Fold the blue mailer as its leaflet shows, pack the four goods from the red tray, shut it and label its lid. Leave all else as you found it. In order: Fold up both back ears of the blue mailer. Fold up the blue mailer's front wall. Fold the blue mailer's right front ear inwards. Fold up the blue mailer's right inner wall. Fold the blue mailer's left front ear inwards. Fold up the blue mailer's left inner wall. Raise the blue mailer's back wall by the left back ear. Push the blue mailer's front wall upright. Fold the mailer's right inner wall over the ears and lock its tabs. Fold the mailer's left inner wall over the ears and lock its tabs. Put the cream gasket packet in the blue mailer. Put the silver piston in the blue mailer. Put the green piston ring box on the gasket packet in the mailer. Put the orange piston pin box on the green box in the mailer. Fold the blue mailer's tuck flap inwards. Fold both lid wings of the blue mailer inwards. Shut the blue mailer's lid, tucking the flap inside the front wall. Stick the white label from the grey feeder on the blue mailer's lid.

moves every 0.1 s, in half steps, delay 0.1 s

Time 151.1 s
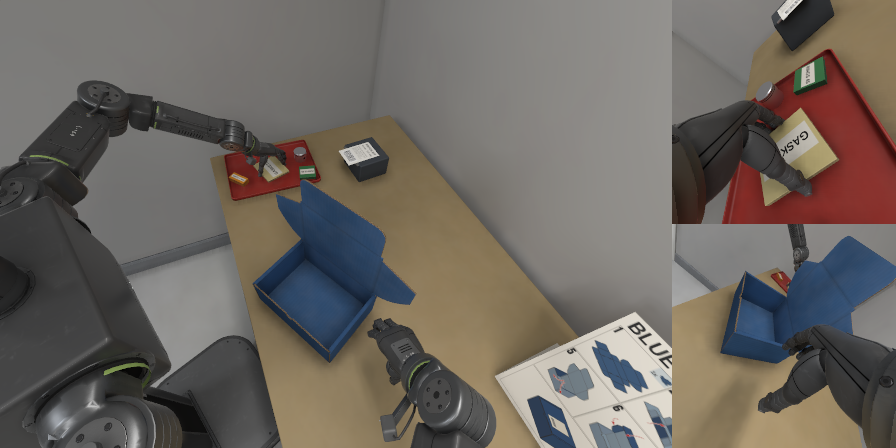C555 R524648283496600506464493593074t513496604i518583606m504583605r489583602l477582589e500603195 L448685442500600500423501436081t512510603i518415606m503410604r489416602l477413586e369604403

L497454497
L499440498
L499432498t501490501i500503499r500502501
L498442499i500498499
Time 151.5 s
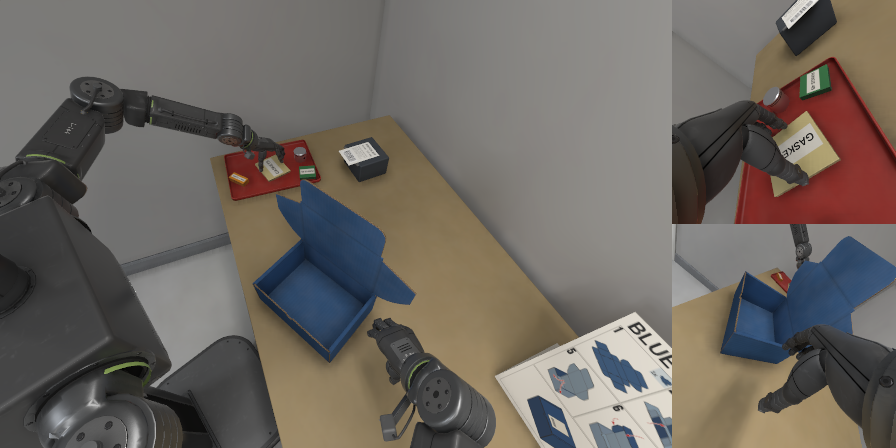C555 R524648283497600506464493593074t513496604i518583606m504583605r489583602l477582589e500602195 L448679442500600500423500436068t512498606i517424608m503411605r489417602l477413586e366602403

L498462499t500507498i500490497m500503500r500503500l500501501
L498484499t500504498i500496498m500506500r500504500l500503502
Li500500499
Lt500498500m500506501r500505500l500504502
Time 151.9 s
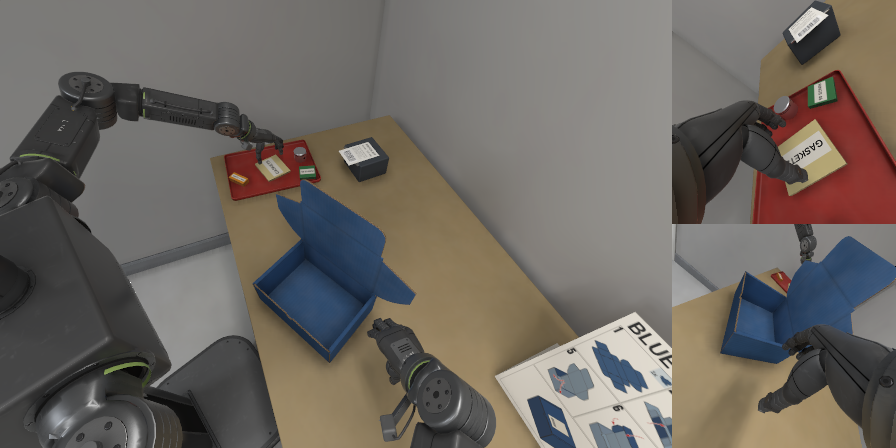C555 R524648283496600506464493593074t513496604i518583606m504583605r489583602l477582589e500602195 L448671442500600500423500436071t513499605i517418606m503414605r490420602l477414587e364599403

Lt500495500i500505500m500506500l500504502
Lt500494500i500505500m500506500r500504500
Lt500496500m500505500r500505500l500502501
Lt499496500i500505500m500505500r500505500l500503501
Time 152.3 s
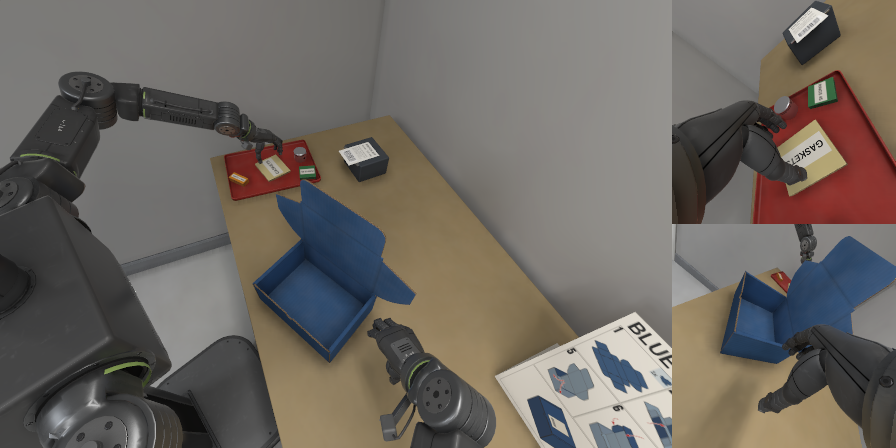C555 R524648283496600506464493593074t513496604i518583606m504583605r489583602l477582589e500602195 L448671442500600500423500436060t513495605i517424605m503421605r490425602l477419589e364599403

Lt499496500i500505500m500505500r500505500l500504502
Li500505500m500505500r500505500
Lt500496500i500505500m500505500r500505500l500505501
Lt500496500i500505500m500505500r500505500l500507501
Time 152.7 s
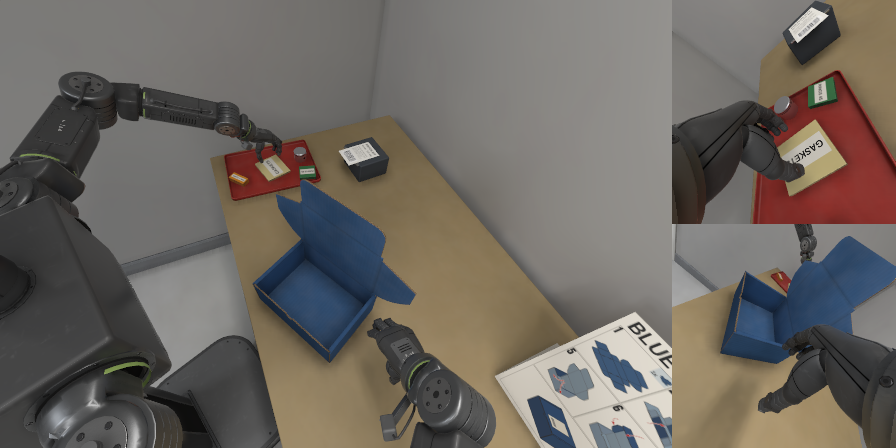C555 R524648283496600506464493593074t513496604i518583606m504583605r489583602l477582589e500602195 L448671442500600500423500436050t512491605i517430605m503427605r490431602l477422591e364599403

Lt500496500i500505500m500505500r500505500l500506501
Lt500496500i500505500m500505500r500505500l500505500
Lt500497500i500505500m500505500r500505500l500505500
Lt500496500i500505500m500505500r500505500
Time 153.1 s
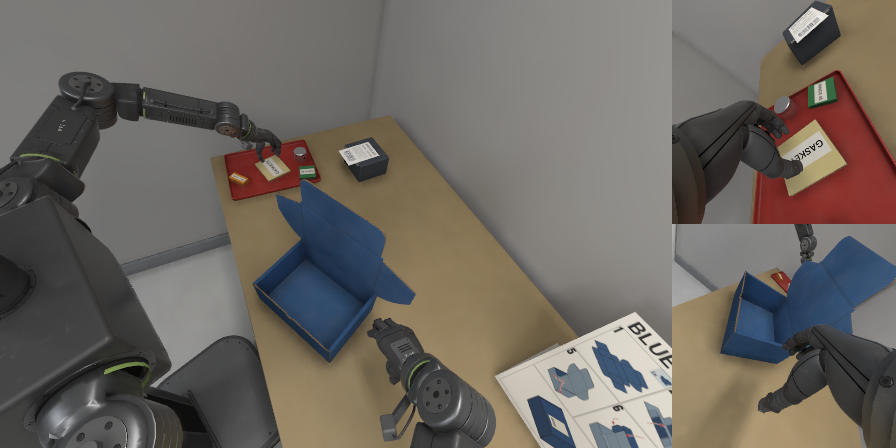C555 R524648283496600506464493593074t513496604i518583606m504583605r489583602l477582589e500602195 L448672442500600500423500436040t512487605i517435605m503433605r490437602l477430592e364599403

Lt500496500i500505500m500505500r500505500l500505500
Lt500496500i500505500m500505500r500506500l500505500
Lt500496500i500505500m500505500r500506500l500505500
Lt500495500i500505500m500505500r500506500l500505500
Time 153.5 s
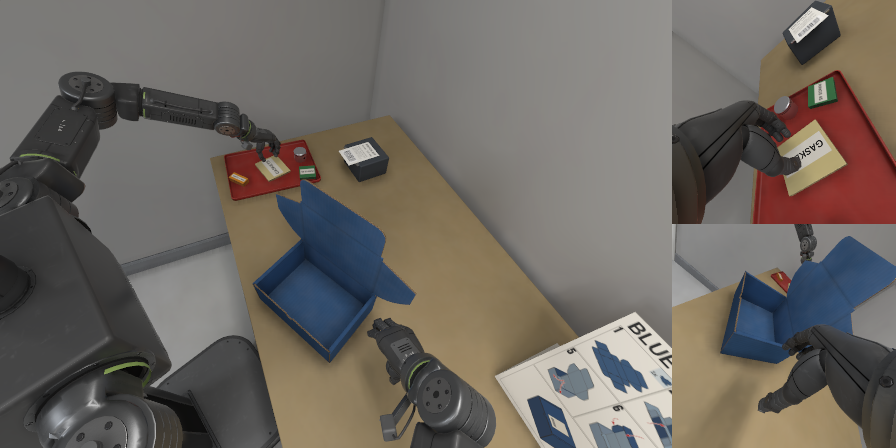C555 R524648283496600506464493593074t513496604i518583606m504583605r489583602l477582589e500602195 L448672442500600500423500436030t512482605i517441605m503439605r490443602l477436592e364599403

Lt500495500i500505500m500505500r500506500l500505500
Lt500495500i500506500m500505500r500506500l500505500
Lt500495500i500506500m500505500r500506500l500505500
Lt500495500i500506500m500505500r500506500l500505500
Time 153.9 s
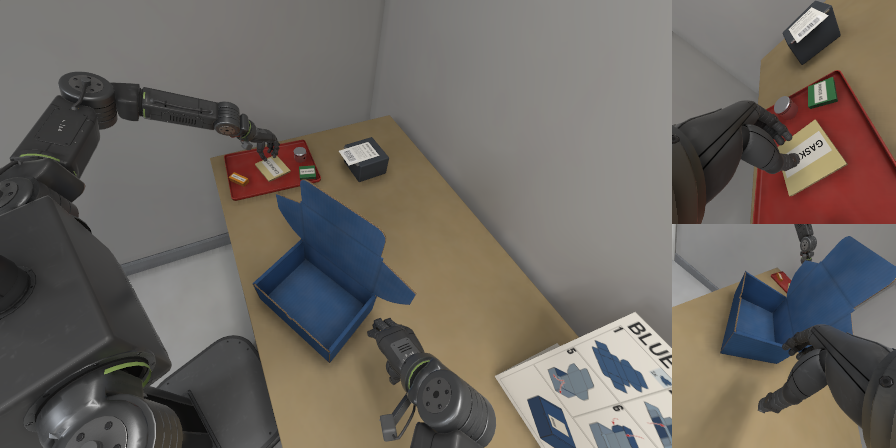C555 R524648283496600506464493593074t513496604i518583606m504583605r489583602l477582589e500602195 L448672442500600500423500436019t513477605i517447606m503445605r490451603l477442592e364599403

Lt500495500i500506500m500505500r500506500l500505500
Lt500495500i500506500m500505500l500505500
Lt500495500i500506500m500505500l500505500
Lt500498500i500502500m500501500r500497500l500502500
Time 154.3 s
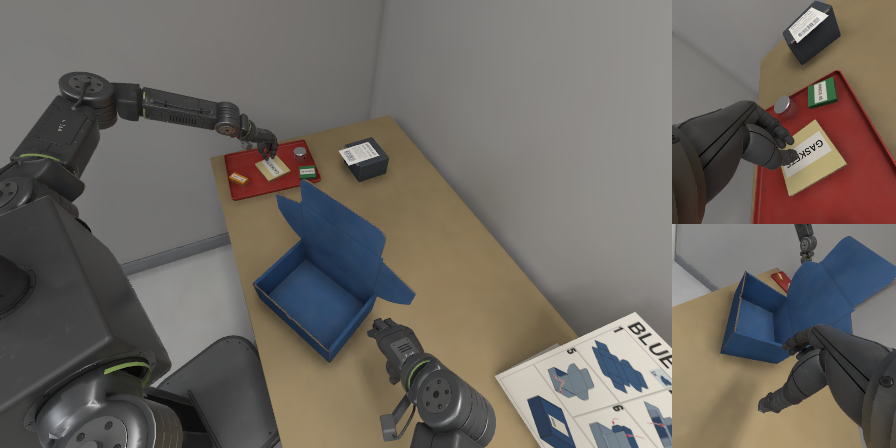C555 R524648283496600506464493593074t513496604i518583606m504583605r489583602l477582589e500602195 L448672442500600500423500436006t513472605i517454606m503451605r490457603l476448592e364599403

L501506502500504500500t500506500i500489500m500493500r500487500l500494500
L503516505500508500500t500513500i500482500m500490500r500483501l500490500
L504518507500510500500t500517500i500477500m500486500r500482500l500486500
Lt500519499m500484500r500483500l500482500
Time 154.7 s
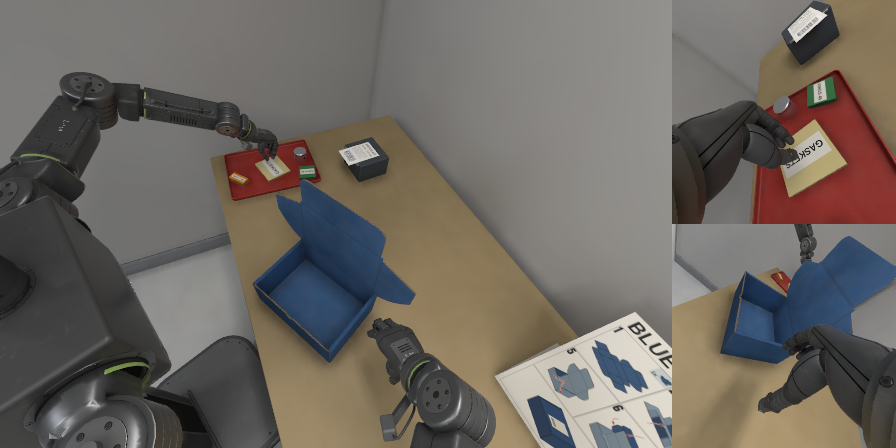C555 R524648283497600506464493593074t513496604i518583606m504583605r489583602l477582589e500602195 L448672442500600500422500438013t513474605i517449606m503447605r489448603l476445592e365600403

L501508502t500519499i500481499m500482500r500481499l499481499
L499508498t500519500i500481499m500480500r500484500l500484497
L498516499t500517500i500482499m500480500r500483500l501487496
L498526499t500518496i500481496m500479497r500481498l501486492
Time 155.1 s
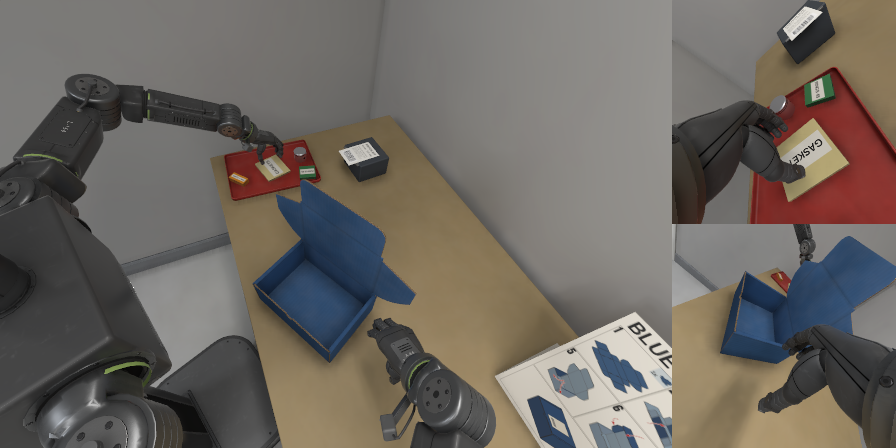C555 R524648283497600506464493593074t513496604i518583606m504583605r489583602l477582589e500602195 L449675443500600500420500440058t513497604i517425606m503427606r489426603l475423591e366601403

L498534499t500514495i500486495m500484496r500484497
L498536499r500488496l500490494
L498532499
L498530499
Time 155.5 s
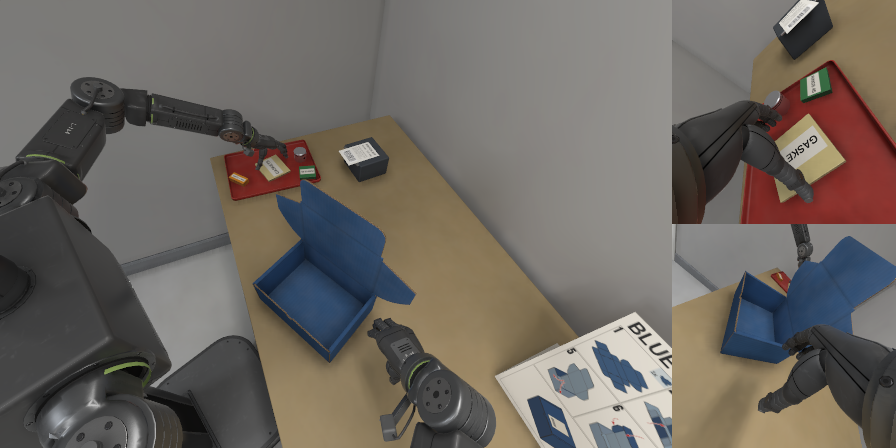C555 R524648283497600506464493593074t513496604i518583606m504583605r489583602l477582589e500602195 L449680443500600500420500440081t513515600i517406601m503406602r489407600l477412585e367603403

L499526498
L499526498l499498498
L499520498
hold
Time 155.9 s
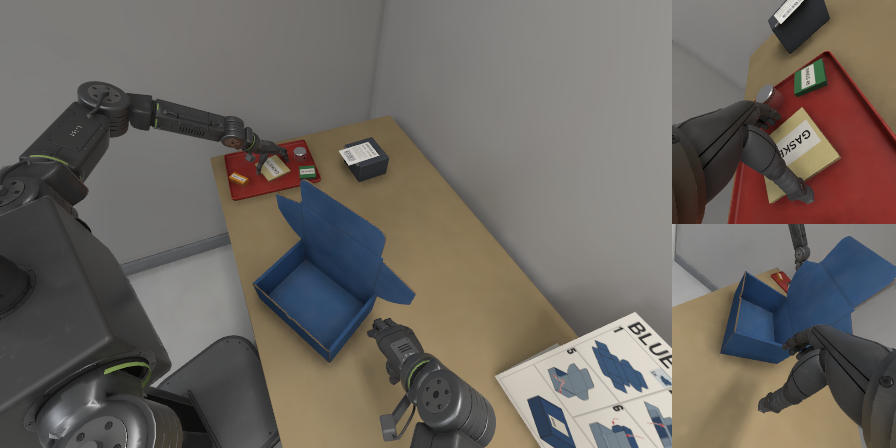C555 R524648283497600506464493593074t513496604i518583606m504583605r489583602l477582589e500602195 L449685443500600500420500440081t513516600i517405600m503405602r489404599l477409584e369605403

Ll500498499
Ll499497498
L498502501500500500500l500498498
Lm501500501l500498498
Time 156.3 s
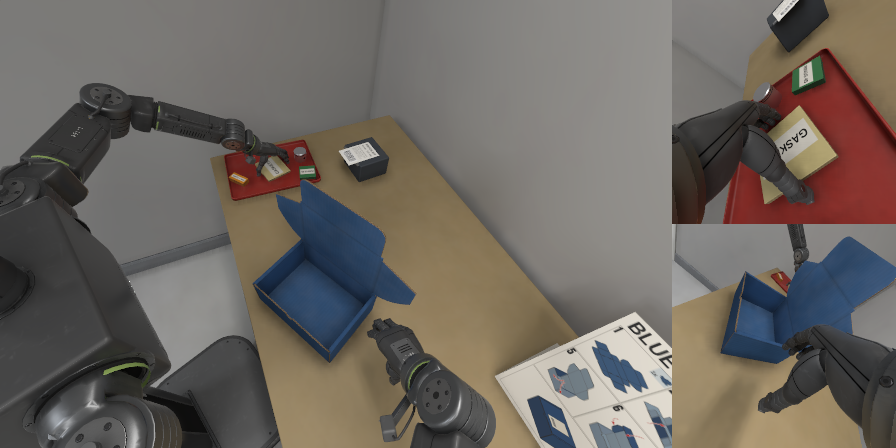C555 R524648282497600506464493593074t513496604i518583606m504583605r489583602l477582589e500602195 L449686443500600500420500440081t513516600i517405600m503404601r489404599l477408583e369606403

Ll500499499
Lt500496502i500503502m500502502r500505502l500503503
Lt500495503i500504503m500504503r500506503l500505504
Li500504503m500505503
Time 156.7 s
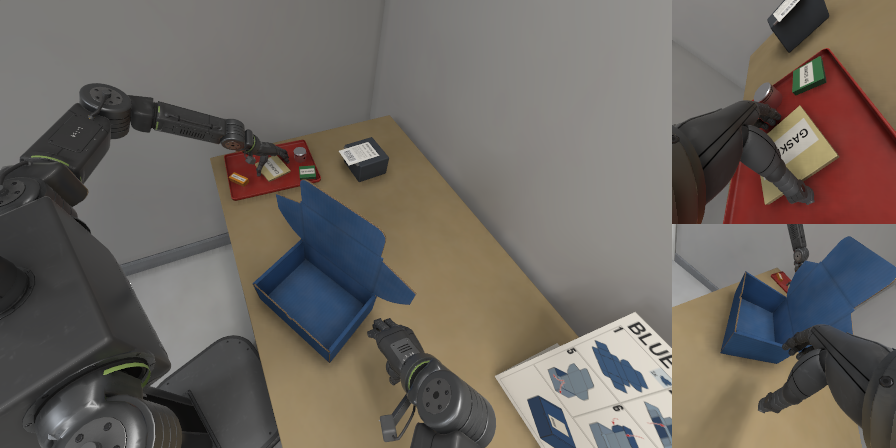C555 R524648282497600506464493593074t513496604i518583606m504583605r489583602l477582589e500602195 L449686443501600501420501440081t513516600i517405601m503405602r489404599l476407582e369606403

Lt500496502i500506503m500505503r500504502l500505503
Lt500494502i500507502m500507502r500504501
Lt500494502i500506502r500505500l500503502
Lm500507502r500505500
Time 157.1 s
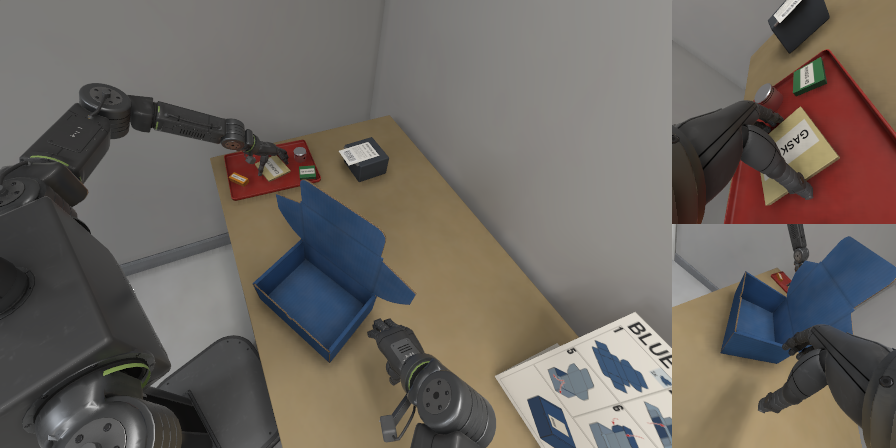C555 R524648282496600506464493593074t513496604i518583606m504583605r489583602l477582589e500602195 L449685443501600501420501440081t512512603i517413605m503406604r489412602l477414587e369606403

Li500506501r500504500
Lt500501500i500507501r500502500l500502501
Li500502501r501500500l500504502
Lm500507501r500499500
Li500499500r500499500
Lt500494502i500503500m500503500r500501500l500499500
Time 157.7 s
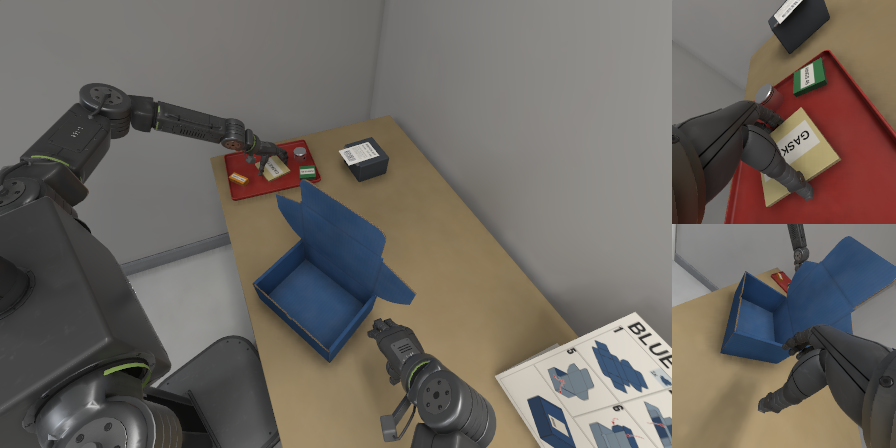C555 R524648282496600506464493593074t513496604i518583606m504583605r489583602l477582589e500602195 L449685443501600501420501440081t512513602i517415606m503407604r490415602l477418589e369606403

Lt500489503i500506501
Lt500486504i500507501m500503501
Lr500502500
Lt500488503i500506501
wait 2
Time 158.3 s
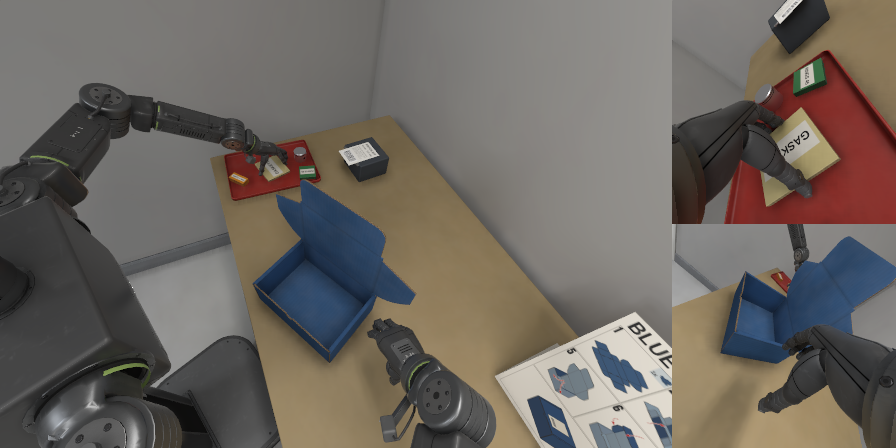C555 R524648282496600506464493593074t513496604i518583606m504583605r489583602l477582589e500602195 L449685443501600501420501440081t512511603i517416606m503408604r490416602l477418589e369606403

hold
L496502499
L496498499
L496494499
L496490499
L496484499
L497478497
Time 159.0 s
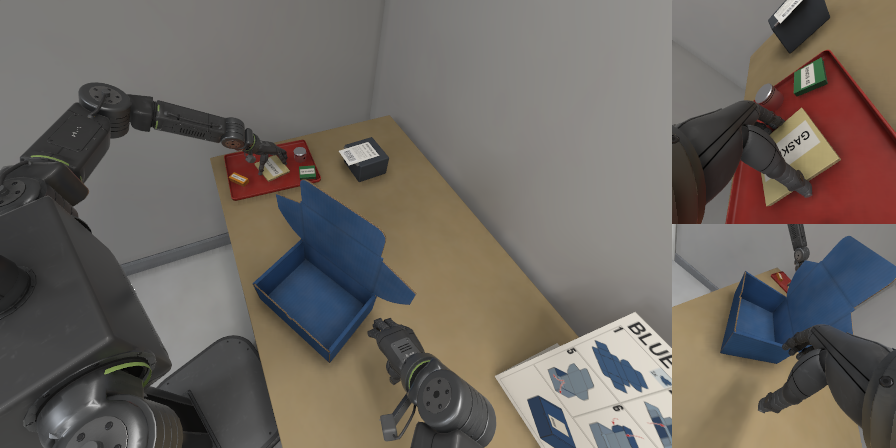C555 R524648283496600506464493593074t513496604i518583606m504583605r489583602l477582589e500603195 L449685443500600500420500440081t512511603i517416606m503411605r490416602l477418589e369606403

L499476496
L499472498e498484501
L500464500e496480501
L498456499t501490503i500506501m500501500r500502500e494480500
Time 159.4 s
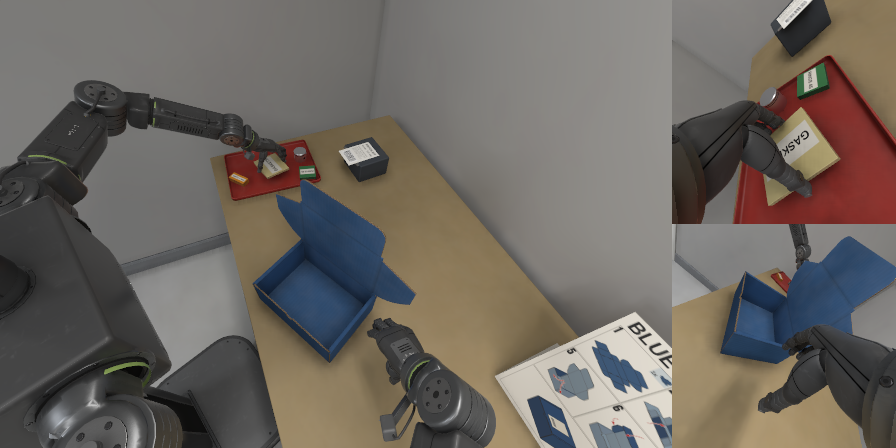C555 R524648283497600506464493593074t513496604i518583606m504583605r489583602l477582589e500602195 L449681443500600500420500440081t512510603i518416606m503411605r490417602l477418589e368604403

L498448499e489478499
L498448499
L498460499
hold
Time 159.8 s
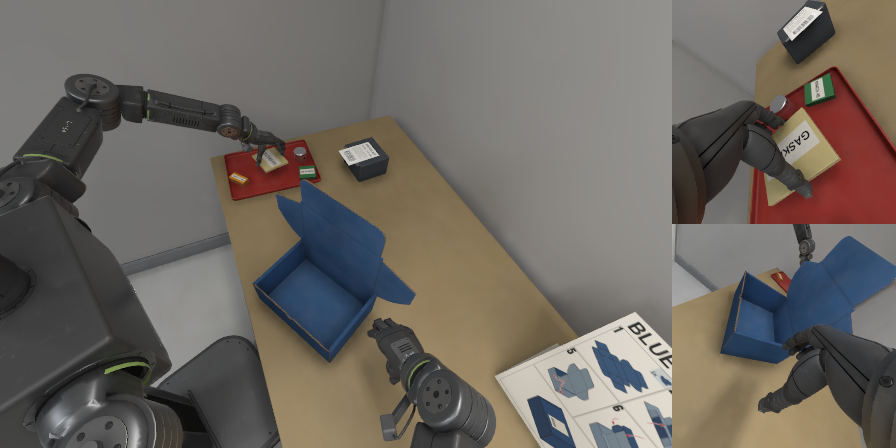C555 R524648283496600506464493593074t513496604i518583606m504583605r489583602l477582589e500602195 L448674443500600500420500440081t512511603i518417606m503412605r490418602l477418589e366600403

hold
hold
hold
L498466486500504500500
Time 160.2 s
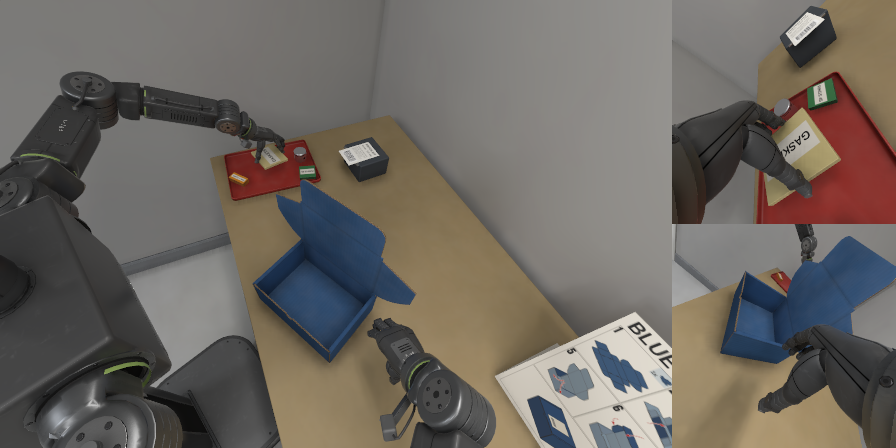C555 R524648283496600506464493593074t513496604i518583606m504583605r489583602l477582589e500602195 L449671443500600500420500440081t512511603i518417606m503412605r490418602l477418589e365599403

L496440468500512500500
L495436431500524500500
L490458397500538500500
L488480373500546500500
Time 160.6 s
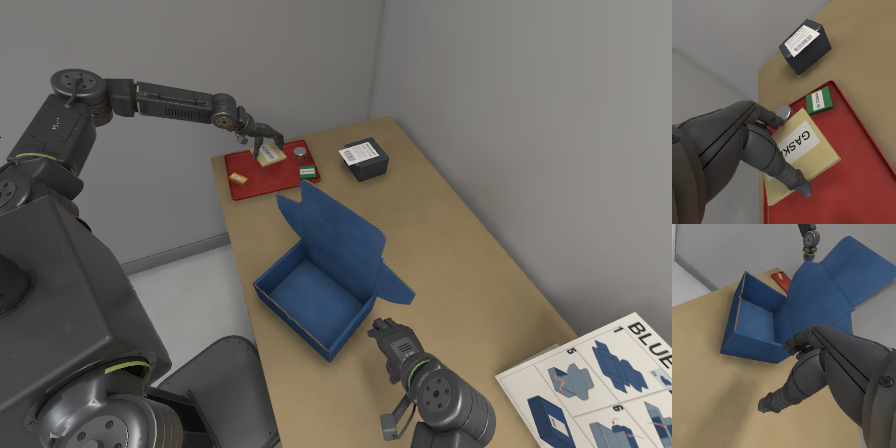C555 R524648283496600506464493593074t513496604i518583606m504583605r489583602l477582589e500602195 L448664439500600500417500444081t512511603i518417606m503412605r490418602l477418589e361597402

L487488363500550500500
L489490360498552501500e466494490
L489490360498552501500e471494491
L489490360498552501500
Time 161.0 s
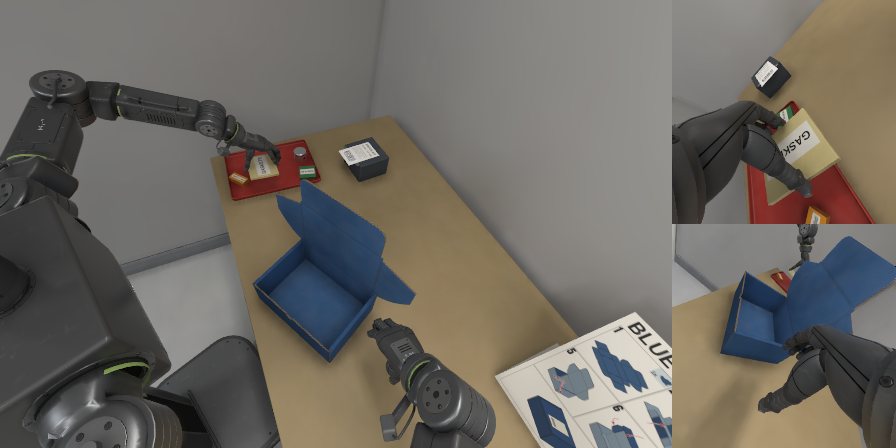C555 R524648283496600506464493593074t513496604i518583606m504583605r489583602l477582589e500602195 L447661418500600501405501468081t512510603i518417606m503412605r490418602l477418589e353597400

L488492358498552501500
L486492359498552501500t500491502i500503499m500502501r500502500l500501500
L486492359498552501500t500494501
L486490359498552501500t500501498i500493497m500506500r500505500l500504502
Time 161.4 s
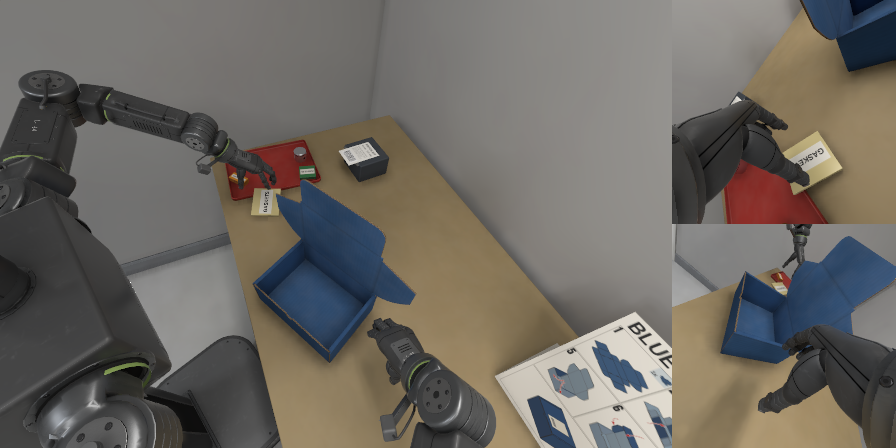C555 R524648283496600506464493593074t513496604i518583606m504583605r489583602l477582589e500603195 L445660395500600501400500497070t513501606i517424608m503412605r490419602l477419589e349597399

L488490358498552501500i500496498m500504500r500506500l500506502
L489490360498552501500i500500499m500504500r500506500e535484509
L488494383498544501500t499499499i500504500m500505500r500506500l500505501e535484509
L491496426t500495500i500505500r500505500l500504500e526490506
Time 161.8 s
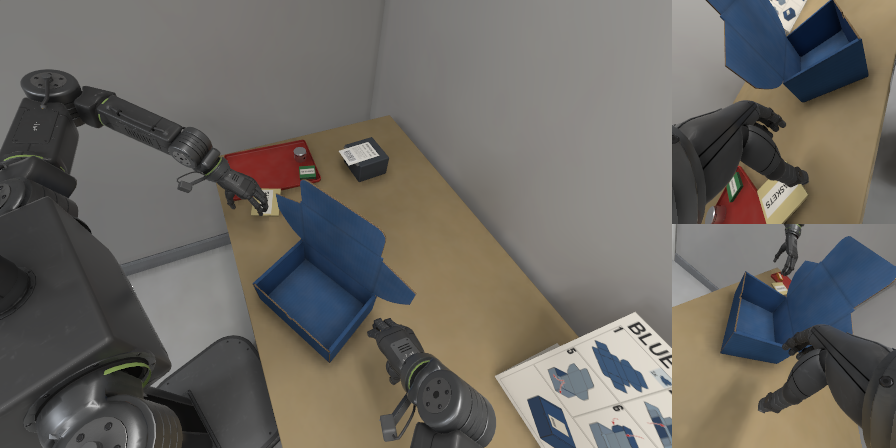C555 R524648283496600506464493593074t513496604i518583606m504583605r489583602l477582589e500603195 L443658373500600501403500526069t513501604i517421605m503417605r490425602l477426592e352596400

Lt500493500i500505500m500504500r500505500l500504500
L497500490498504501500t500494500i500505500m500505500r500505500l500503500
Lt500494500i500505500m500505500r500505500l500503500
Lt500494500i500505500m500505500r500505500l500503500
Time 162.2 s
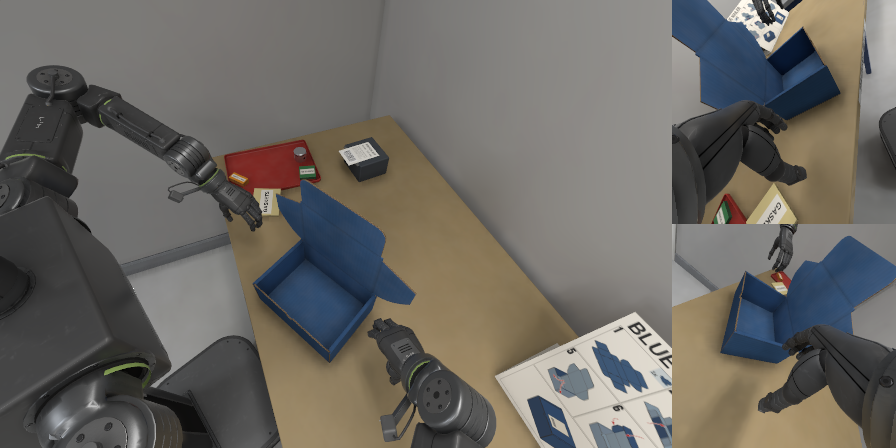C555 R524648283496600506464493593074t513496604i518583606m504583605r489583602l477582589e500603195 L442658364500600501407500537057t513495604i517427605m503423605r490431602l477431592e354595401

Lt500495500i500505500m500505500r500505500l500503500
Lt500495500i500505500m500505500r500505500l500503500
Lt500496500i500505500m500505500r500505500l500503500
Lt500496500i500505500m500505500r500505500l500503500
